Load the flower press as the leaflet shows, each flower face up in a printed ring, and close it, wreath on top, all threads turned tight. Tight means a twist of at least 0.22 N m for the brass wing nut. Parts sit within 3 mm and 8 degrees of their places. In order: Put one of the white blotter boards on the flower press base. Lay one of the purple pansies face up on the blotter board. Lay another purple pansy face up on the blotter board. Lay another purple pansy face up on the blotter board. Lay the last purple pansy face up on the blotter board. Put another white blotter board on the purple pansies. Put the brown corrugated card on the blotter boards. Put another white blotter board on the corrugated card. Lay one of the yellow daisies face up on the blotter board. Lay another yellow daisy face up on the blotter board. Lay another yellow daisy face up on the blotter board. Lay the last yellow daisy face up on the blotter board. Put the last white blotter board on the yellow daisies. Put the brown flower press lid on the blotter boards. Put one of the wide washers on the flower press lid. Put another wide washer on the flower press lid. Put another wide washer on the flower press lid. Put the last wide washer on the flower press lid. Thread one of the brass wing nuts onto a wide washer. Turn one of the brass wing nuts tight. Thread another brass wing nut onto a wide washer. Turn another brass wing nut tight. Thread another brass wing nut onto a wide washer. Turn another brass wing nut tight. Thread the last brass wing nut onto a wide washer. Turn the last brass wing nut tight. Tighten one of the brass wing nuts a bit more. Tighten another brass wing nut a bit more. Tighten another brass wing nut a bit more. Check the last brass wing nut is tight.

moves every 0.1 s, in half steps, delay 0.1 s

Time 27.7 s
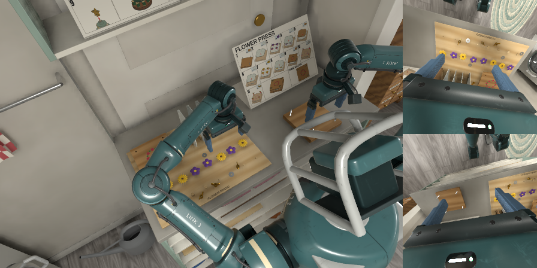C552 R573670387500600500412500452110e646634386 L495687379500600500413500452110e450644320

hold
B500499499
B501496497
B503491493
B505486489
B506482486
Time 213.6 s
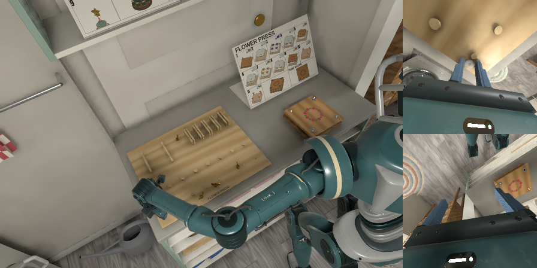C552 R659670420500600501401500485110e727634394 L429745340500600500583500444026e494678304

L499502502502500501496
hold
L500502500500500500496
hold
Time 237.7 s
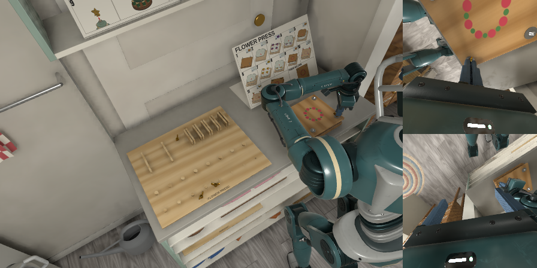C552 R659670420500600501401500485110e727635394 L615732435500600500527500596002e541683420

L502502501500618500500
L502502501500618500500
L502502501501618498500
L502502501501620498500
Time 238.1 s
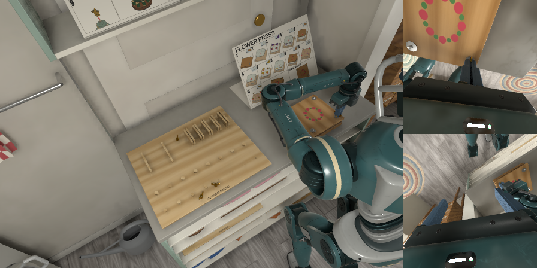C552 R659670420500600501401500485110e727635393 L615732435499600499591501542002e542683420

L502502501501620498500
L502502501501618498500
L503502502501618498500
L503502502501618498500
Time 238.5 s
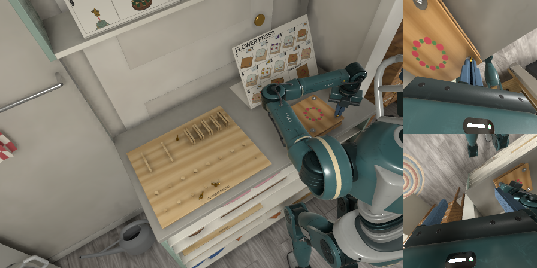C552 R659670420500600501401500485110e727635393 L615732435499600500589501454002e542683420

L503502502501620498500
L503502502501620498500
L504502501500616497500
L504502501500618497500
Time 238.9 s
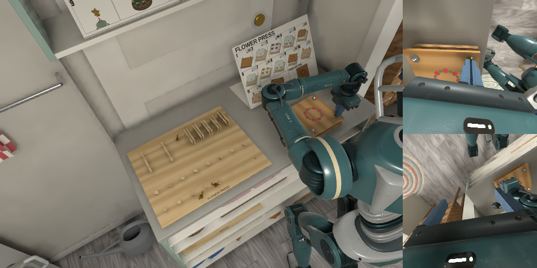C552 R659670420500600501401500485110e727635393 L614732435499600500521501402002e542682420

L504502501500618497500
L504502501500618497500
L504502501500618497500
L503502500500620497500
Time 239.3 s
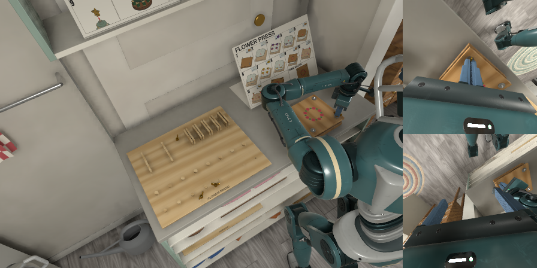C552 R659670420500600501401500485110e727635394 L615732436499600501437500422002e542682420

L503502500500620497500
L503502500498618499500
L503502500498618499500
L503502500498620499500
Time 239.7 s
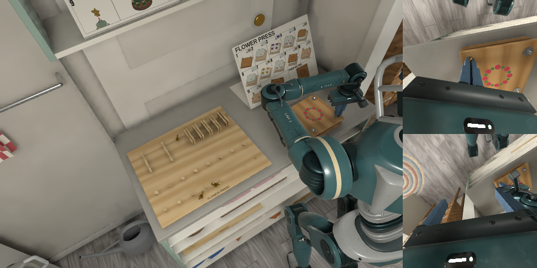C552 R659670420500600501401500485110e727635393 L615732436500600501400500500002e541682420

L501502498498616499500
L501502498500618500500
L501502498500610500500
L501502498500572500500
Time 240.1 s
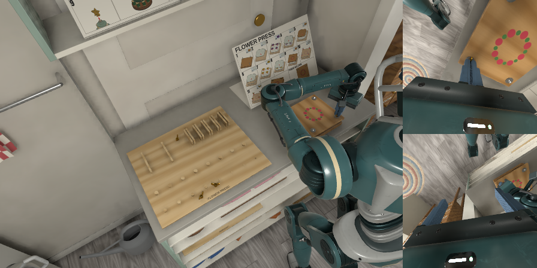C552 R659670420500600501401500485110e727635393 L615732436501600500429500570002e541683420

hold
hold
hold
L500502500500500500520
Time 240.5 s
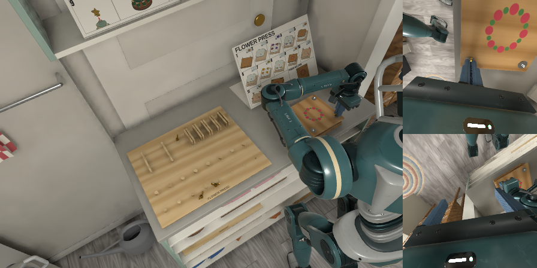C552 R659670420500600501401500485110e727635394 L615732436500600500464500593002e541683420

hold
hold
hold
hold
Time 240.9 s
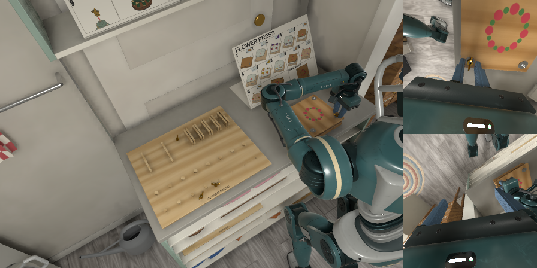C552 R659670420500600501401500485110e727635393 L615732435500600500464500593022e541683420

hold
L500500500500474500519
L500500500500426500500
L500500500499392502500
L500500500499384502500
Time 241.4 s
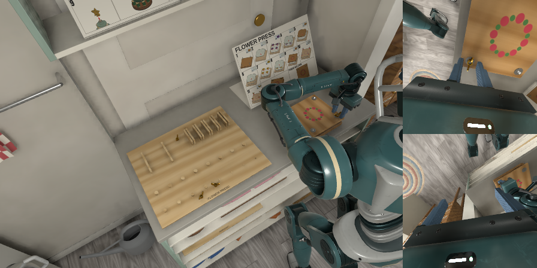C552 R659670420500600501401500485110e727635393 L615732435500600500442500581035e541683420

L500500500500382500500
L500500500500382500500
L500500500500382500500
L501500498500382500500
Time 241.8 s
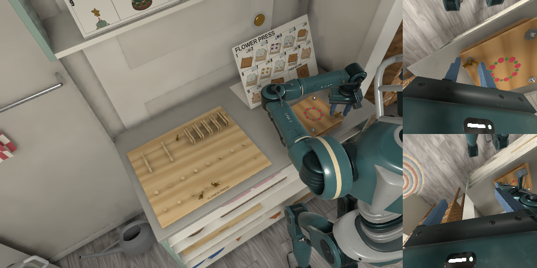C552 R659670420500600501401500485110e727635393 L615732436500600500400500506041e541683420

L501500498500382500500
L500500500500382500500
L499500502500382500500
L500500500500382500500
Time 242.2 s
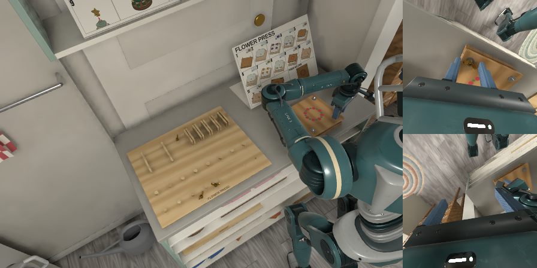C552 R659670420500600501401500485110e727635393 L615732435500600500432500426041e542683420

L500500500500384500500
L500500500500382500500
L500500500500380500500
L500500500500382500500
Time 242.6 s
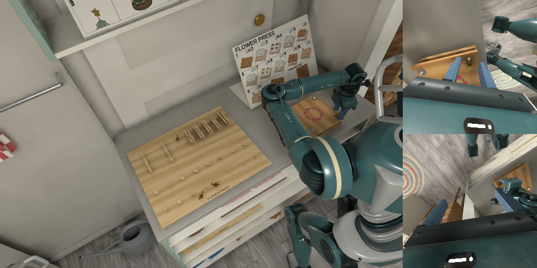C552 R659670420500600501401500485110e727635393 L615732435500600500504500400041e542683420

L500500500500384500500
L500500500500382500500
L500500500500384500500
L500500500500384500500
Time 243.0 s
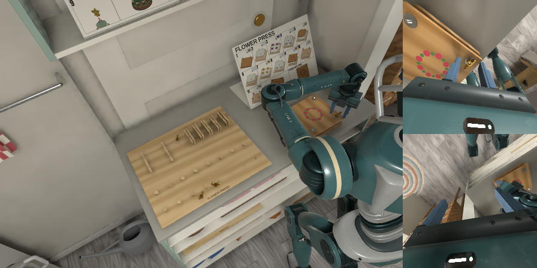C552 R659670420500600501401500485110e727635393 L615732435500600500587500450041e542683420

L500500500499382502500
L500500500499382502500
L500500500500382500500
L500500500500382500500
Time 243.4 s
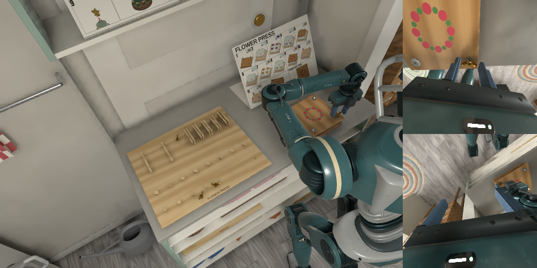C552 R659670420500600501401500485110e727635393 L615732435499600500594501535041e542683420

L500500500500380500483
L500500500500380500500
L500500500500408500463
L500500500500456500500
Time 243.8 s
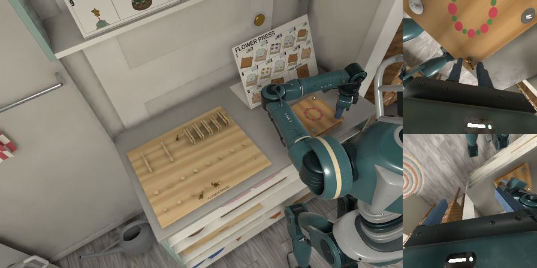C552 R659670420500600501401500485110e727635393 L615732435500600500531500595028e542683420

hold
hold
hold
hold
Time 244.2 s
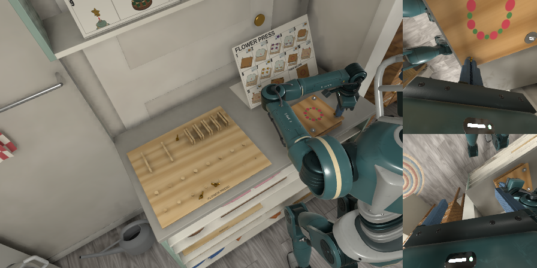C552 R659670420500600501401500485110e727635393 L615732435500600500512500599003e541683420

L500500500500526500500
L500500500500574500500
L500500500500608500500
L502500501500616500500
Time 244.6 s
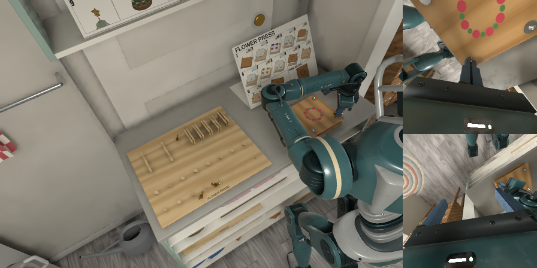C552 R659670420500600501401500485110e727635393 L615732435500600500537500593002e542683420

L502500501500616500500
L502500501501620498500
L502500501501618498500
L502500501500618500500
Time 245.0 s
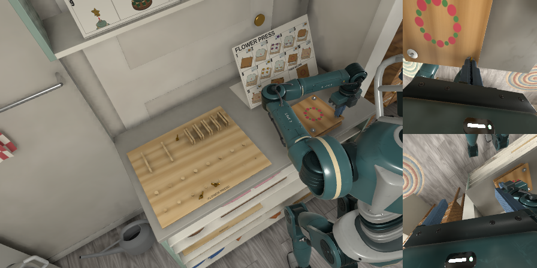C552 R659670420500600501401500485110e727635393 L615732435499600500595501530002e542683420

L502500501500618500500
L502500501500618497500
L503500502500618497500
L503500502501618498500
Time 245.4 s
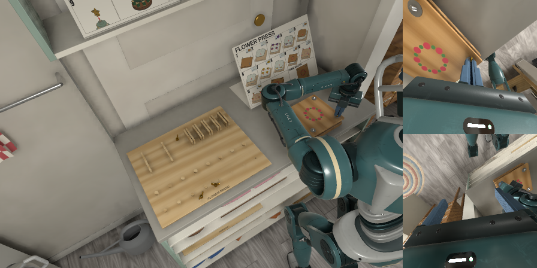C552 R659670420500600501401500485110e727635393 L615732435499600500583501445002e542683420

L503500502501618498500
L504500501501620498500
L504500501501618498500
L504500501500616497500
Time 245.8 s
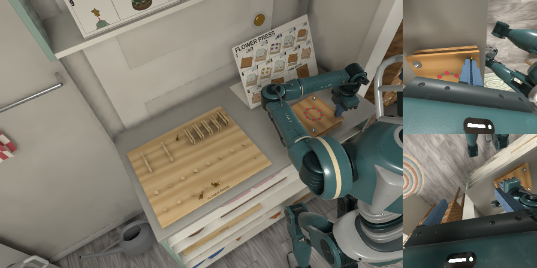C552 R659670420500600501401500485110e727635393 L615732435499600500509500400002e542683420

L504502501500618497500
L503502500500618497500
L503502500500620497500
L503502500498618499500
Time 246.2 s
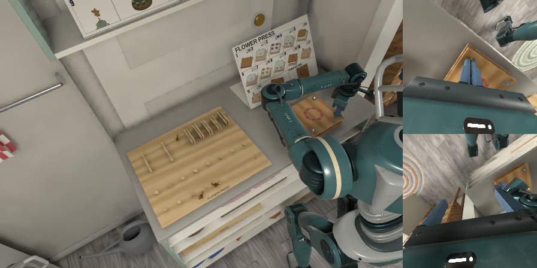C552 R659670420500600501401500485110e727635394 L615732436500600501429500430002e541683420

L503502500498618499500
L503502500498618499500
L503502500498618499500
L501502498498620499500
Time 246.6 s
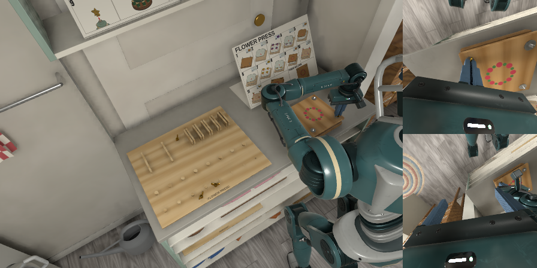C552 R659670420500600501401500485110e727635394 L615732436500600500401500511002e542683420

L501502498498618499500
L501502498500618500500
L501502498500590500500
L501502498500546500500
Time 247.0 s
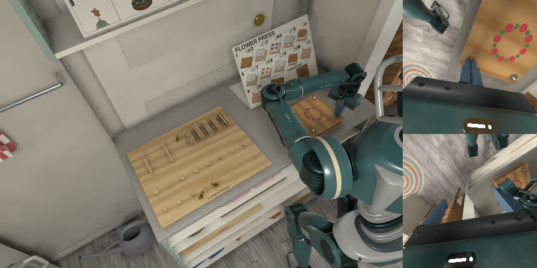C552 R659670420500600501401500485110e727635393 L615732436500600500446500584002e541683420

hold
hold
L500502500500500500520
hold
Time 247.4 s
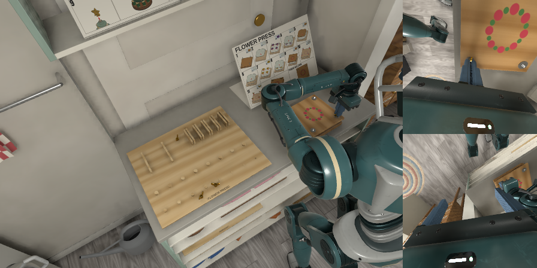C552 R659670420500600501401500485110e727635394 L615732436500600500464500593002e542683420

hold
hold
L500500500
hold
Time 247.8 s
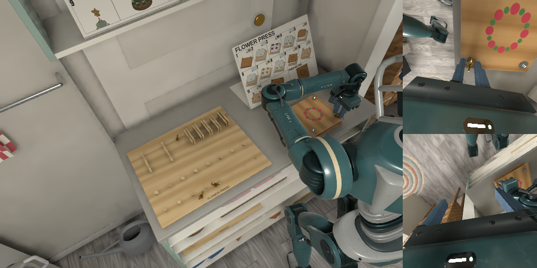C552 R659670420500600501401500485110e727635393 L615733435500600500464500593022e542683420

L500498500500492500519
L500500500500450500500
L500500500500406500500
L500500500500386500500
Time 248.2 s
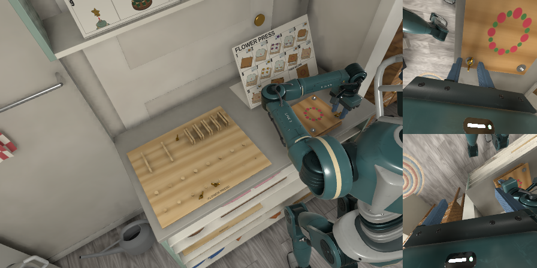C552 R659670420500600501401500485110e727635393 L615732435500600500450500587040e542683420

L500500500500382500500
L500500500500382500500
L500500500498382499500
L500500500498382499500
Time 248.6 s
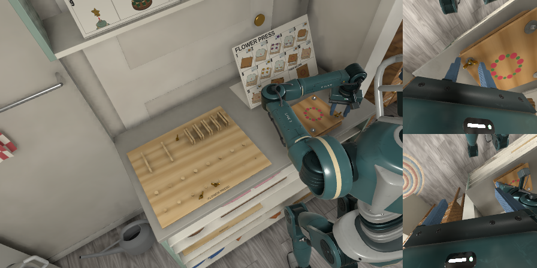C552 R659670420500600501401500485110e727635393 L615732435500600500404500528041e542683420

L500500500500380500500
L500500500500380500500
L500500500500384500500
L500500500499384502500
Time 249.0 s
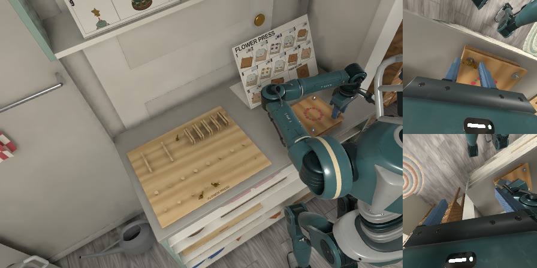C552 R659670420500600501401500485110e727635393 L615732435500600500425500434041e541683420

L500500500499382502500
L500500500500382500500
L500500500500382500500
L500500500500382500500
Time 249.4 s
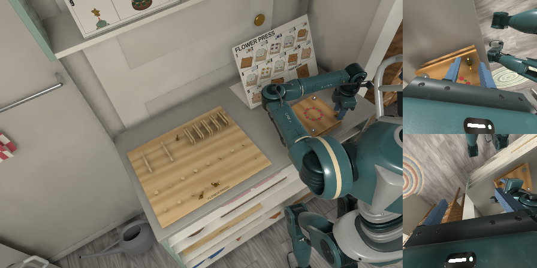C552 R659670420500600501401500485110e727635393 L615732435500600500504500400041e542683420

L500500500500382500500
L500500500500382500500
L500500500500380500500
L500500500500382500500
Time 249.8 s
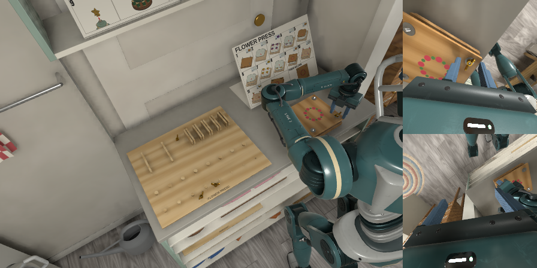C552 R659670420500600501401500485110e727635394 L615732435500600500580500440041e542683420

L500500500499382502500
L500500500499382502500
L500500500500382500500
L500500500500384500500
